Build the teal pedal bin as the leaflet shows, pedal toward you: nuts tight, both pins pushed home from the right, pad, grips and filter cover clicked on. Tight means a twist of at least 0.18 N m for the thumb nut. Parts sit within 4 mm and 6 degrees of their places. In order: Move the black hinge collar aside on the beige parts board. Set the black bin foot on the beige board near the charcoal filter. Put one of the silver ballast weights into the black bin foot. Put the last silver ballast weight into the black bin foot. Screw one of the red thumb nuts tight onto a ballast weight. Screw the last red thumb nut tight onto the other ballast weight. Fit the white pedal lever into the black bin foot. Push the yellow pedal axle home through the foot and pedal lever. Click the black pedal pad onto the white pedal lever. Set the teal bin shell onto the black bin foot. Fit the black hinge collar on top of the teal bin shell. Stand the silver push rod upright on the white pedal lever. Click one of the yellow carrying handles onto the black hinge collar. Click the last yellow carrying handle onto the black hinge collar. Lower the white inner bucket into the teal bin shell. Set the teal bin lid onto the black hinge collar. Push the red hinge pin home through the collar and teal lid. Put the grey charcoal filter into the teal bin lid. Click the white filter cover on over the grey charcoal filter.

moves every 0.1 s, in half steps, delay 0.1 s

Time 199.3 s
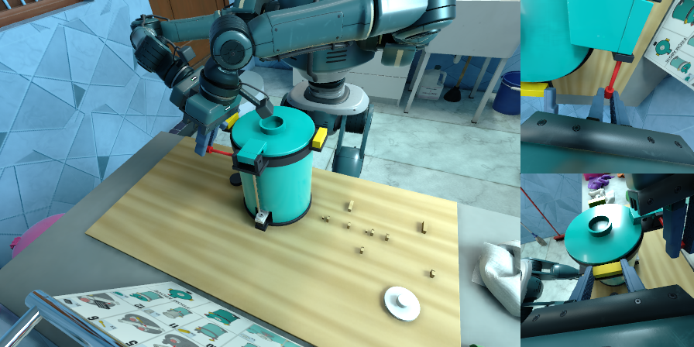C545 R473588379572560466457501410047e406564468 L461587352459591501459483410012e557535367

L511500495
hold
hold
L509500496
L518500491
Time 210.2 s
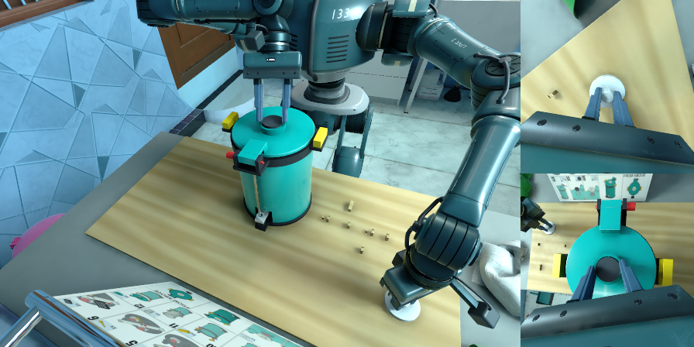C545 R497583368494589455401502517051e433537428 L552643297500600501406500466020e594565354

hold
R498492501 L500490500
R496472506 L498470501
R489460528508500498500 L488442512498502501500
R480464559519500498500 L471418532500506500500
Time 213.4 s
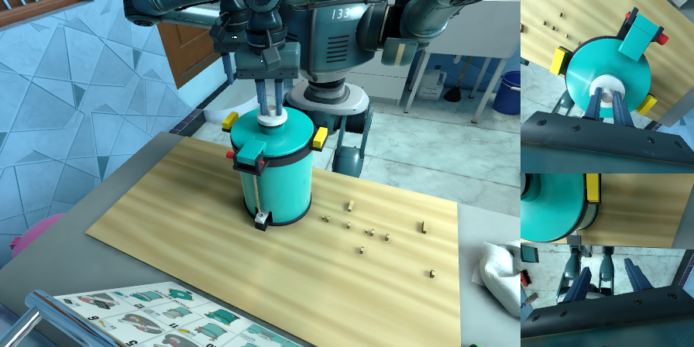C545 R480581411501600500402501518060e416541449 L496578369501600500401501516020e570524368

L494514496518500491500
L495516498514500493500
L498512501
hold
L502502504
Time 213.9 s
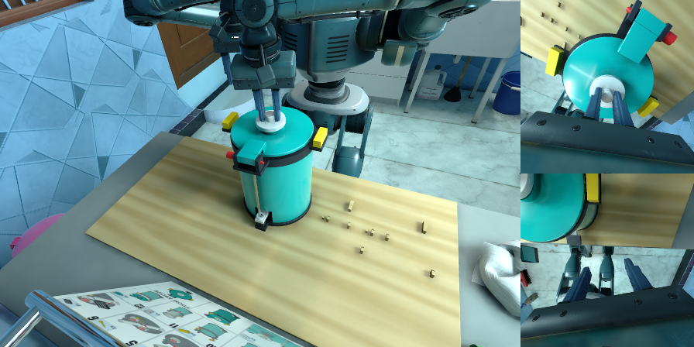C545 R480581411501600500402501518060e416541449 L495581369505599509401503516020e567528367

L502500504
L502500504
L502500504495500503500
L501502502491500504500
L500502500491500504500
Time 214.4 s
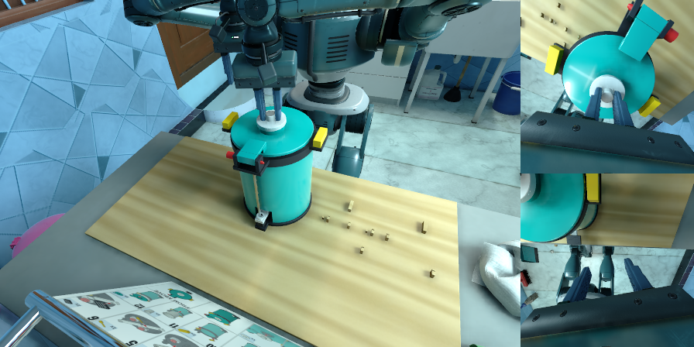C545 R480581411501600500402501518060e416541449 L496582370503600505401502516020e569526367

L500502500491500504500
L500504500493500503500
L499504498495500503500
L498504496
L499504498
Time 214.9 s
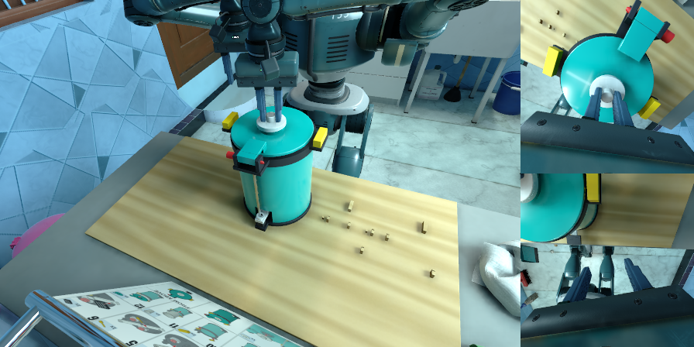C545 R480581411501600500402501518060e416541449 L495583369501600499401501516020e570525367

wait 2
L500510500
L500518500
L500526500
L502532499
L502532499
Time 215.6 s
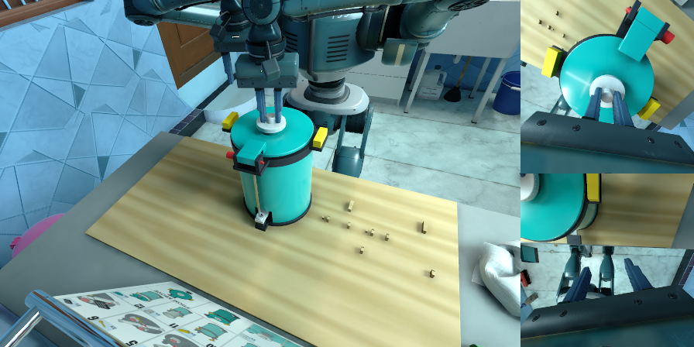C545 R480581411501600500402501518060e416541449 L495583369500600499401500516020e570526367

hold
L500522500
L500510500
L500500500
L500492500
L500490500
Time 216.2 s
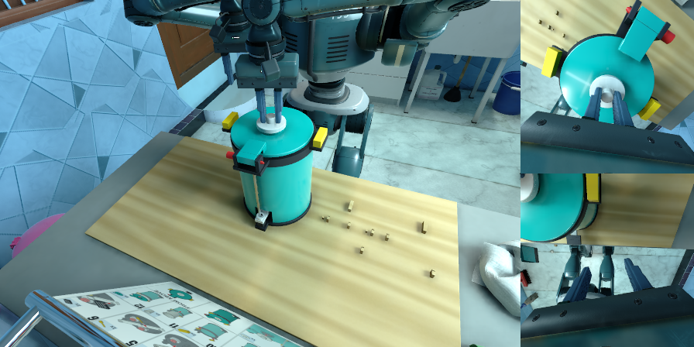C545 R480581411501600500402501518060e416541449 L495583369500600499401501516020e570526367

L500492500
hold
hold
hold
hold
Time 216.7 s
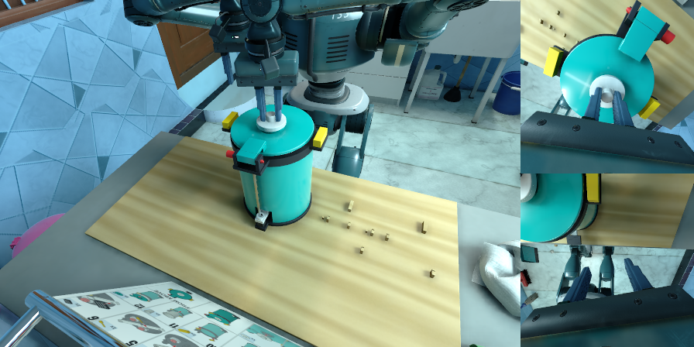C545 R480581411501600500402501518060e416541449 L495582369501600500401501516020e570526367

hold
L502504499
L502508499498502501509
hold
L500502500500500500518
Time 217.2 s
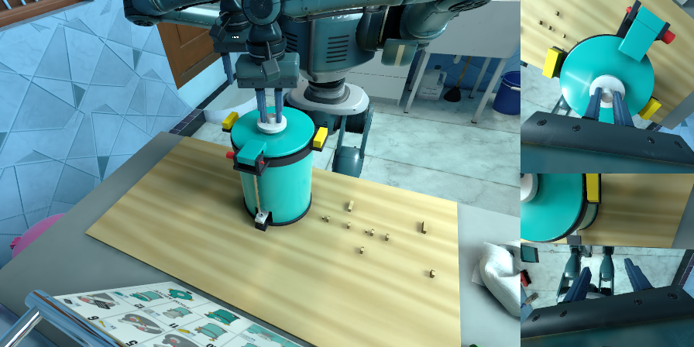C545 R480581411501600500402501518060e416541449 L496583369500600499401501517021e570526367

L500500500
hold
hold
L500496500
L502478499
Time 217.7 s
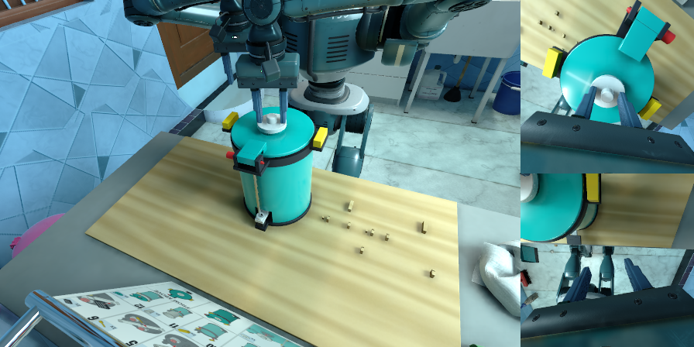C545 R480581411501600500402501518060e416541449 L496583369500600499401501517039e570526367

L508456494
L533444477
L565442460500500500517
L590452443
L602468435502500499519e590500494
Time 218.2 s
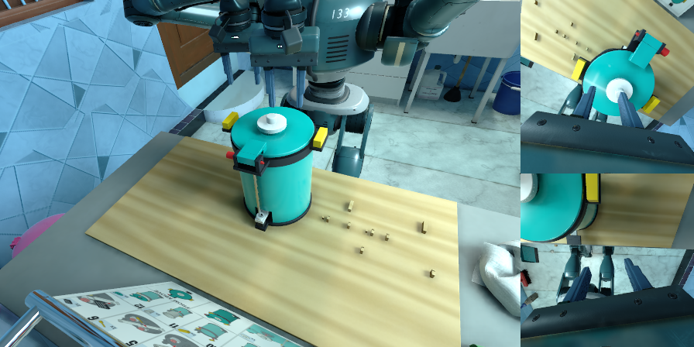C545 R480581411501600500402501518060e416541449 L509569361500600499401500517050e583523367

L589478441
L568486456
L537494475
hold
hold
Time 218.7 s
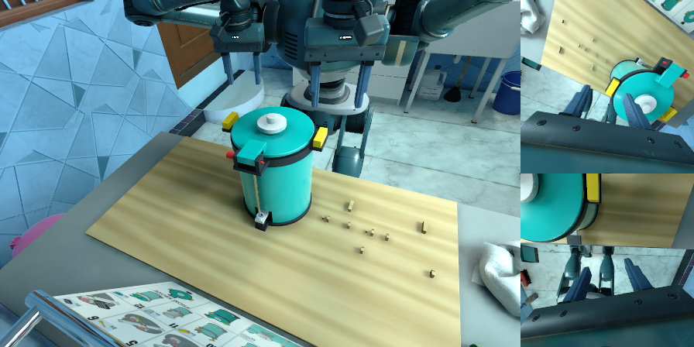C545 R480581411501600500402501518060e416541449 L524566352500600500401500517060e596524366

hold
hold
hold
hold
hold
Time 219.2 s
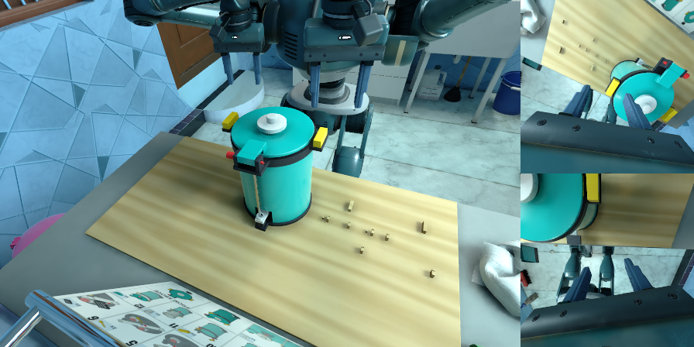C545 R480581411501600500402501518060e416541449 L524566352500600500401500517060e596524367

hold
hold
hold
hold
hold
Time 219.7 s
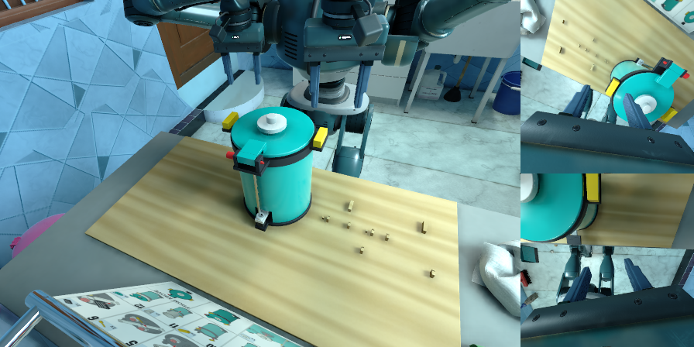C545 R480581411501600500402501518060e416541449 L524566352500600500401500517060e596524367

done
